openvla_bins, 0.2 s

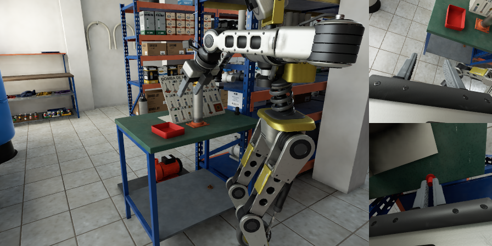R 228 -184 1755, -5 96 26, -50 -25 83, 11. L 14 -106 809, -37 58 73, 81 -19 56, 56. Base. Camera 426, -2 -95 -30

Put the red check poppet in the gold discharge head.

122 118 133 130 116 122 20 128 128 128 128 128 128 129 128 128 128
